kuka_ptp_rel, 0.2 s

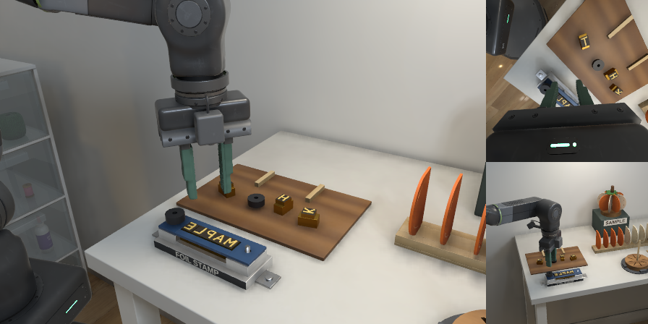R joints -13 17 83 0 80 70, 489 29 867, 0 0 -100, 84 54 0, 35. Torso joints 196. Camera 688 -443 1144, -27 86 -43, 96 28 -4

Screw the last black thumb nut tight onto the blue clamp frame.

PTP_REL {A1 -1.98, A2 1.96, A3 -2.54, A4 -0.13, A5 0.36, A6 -19.91}
